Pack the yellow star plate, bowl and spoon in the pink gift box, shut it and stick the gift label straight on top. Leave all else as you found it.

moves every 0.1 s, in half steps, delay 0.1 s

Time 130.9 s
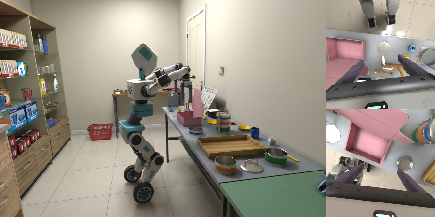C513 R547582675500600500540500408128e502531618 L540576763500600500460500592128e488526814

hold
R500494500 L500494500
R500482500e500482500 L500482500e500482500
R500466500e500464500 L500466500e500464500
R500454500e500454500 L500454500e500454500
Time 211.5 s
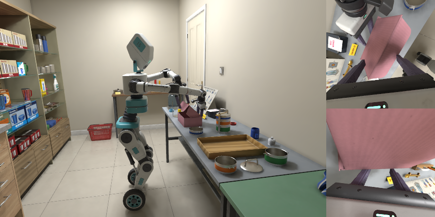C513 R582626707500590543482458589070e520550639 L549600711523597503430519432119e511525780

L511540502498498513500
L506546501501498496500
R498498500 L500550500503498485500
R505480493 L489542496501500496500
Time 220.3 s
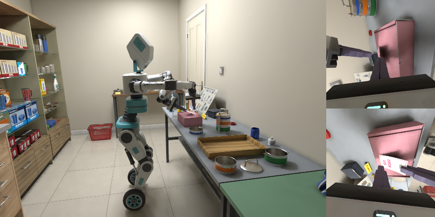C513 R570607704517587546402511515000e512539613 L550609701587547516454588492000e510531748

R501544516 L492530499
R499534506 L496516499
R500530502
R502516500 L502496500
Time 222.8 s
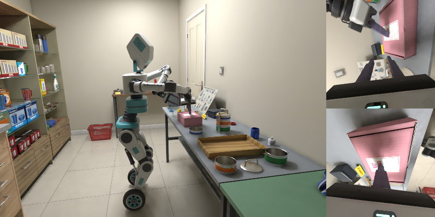C513 R560617706518587546402512515000e511543611 L540594725587547516454588491050e509517768

R489484498
R464482494
R441492491
R453514490
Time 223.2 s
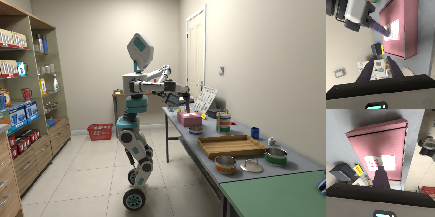C513 R555614705517587546402511515000e510542609 L540594725587547516454588491050e509517767

R479528496 L500500500
R494524499
R498508500
R502496500
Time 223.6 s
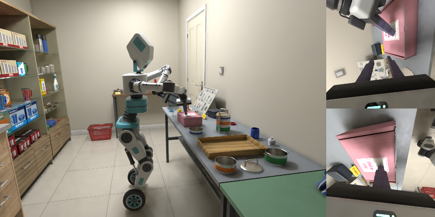C513 R551617704518587546402512515000e509542606 L540594725587547516454588491050e509517767

R511480502
R542474508
R572482513
R582496515
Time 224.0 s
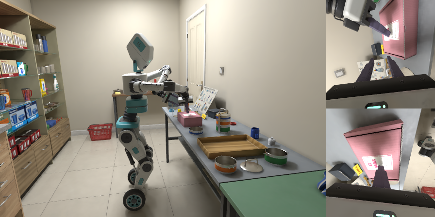C513 R557613705517587546402511515000e510541608 L540594725587547516454588491050e509517767

R578506514
R550520509
R521530504
R506520501
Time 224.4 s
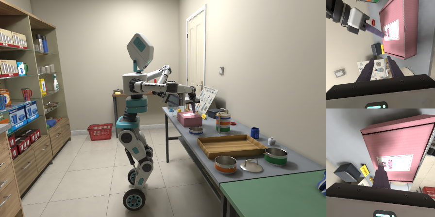C513 R570616707516587546402510514000e514545617 L540594725587547516454588491050e509517767

hold
R500512498
hold
R500508498 L500498502
R500490498e500486498 L500488510
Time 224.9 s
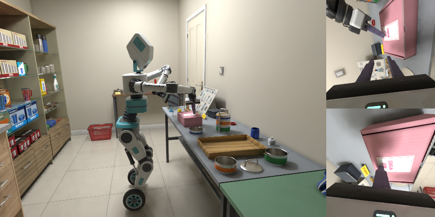C513 R570617707517587546402511514000e514546617 L540594725587547516454588491050e509517767

R497466496498500500540 L498474521
R491432483500500500540 L492456536
R484416466500500500540 L490442547
R476416449500500500540 L493448540
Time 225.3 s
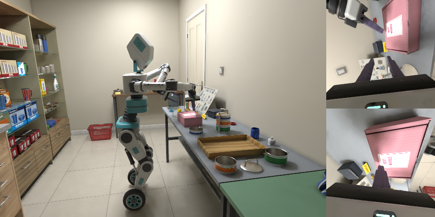C513 R569607705517587546402511515000e514541615 L539586731587547516454588491050e507512773

R469428441500500500540 L497466529
R474446446 L499484514
R481462461
R490480481
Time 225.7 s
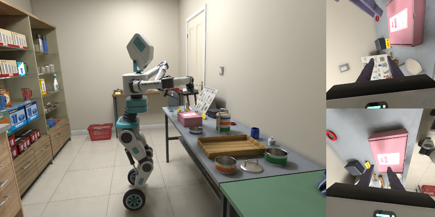C513 R564592693517587546402512515050e507535604 L538580736587547516454588491050e503506783

L500500500
L500500500
hold
hold
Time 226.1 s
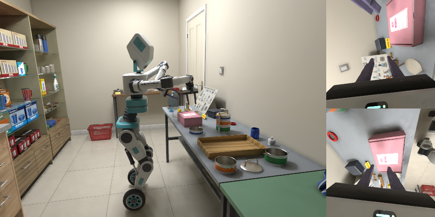C513 R563591692517587546402512515050e505534602 L538580736587547516454588491050e503506783

hold
hold
hold
hold
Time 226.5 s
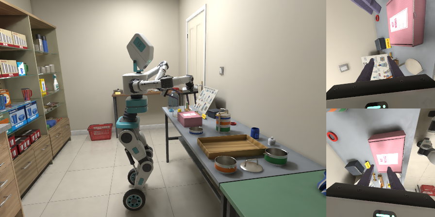C513 R563591692517587546402511514050e505534602 L538580736587547516454588491050e503506783

hold
hold
hold
hold
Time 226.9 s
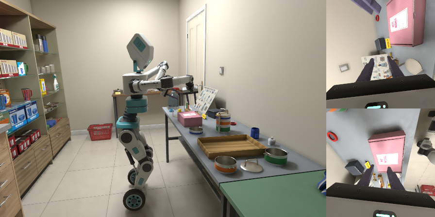C513 R563591692517587546402511515050e505534602 L538580736587547516454588491050e503506783

done
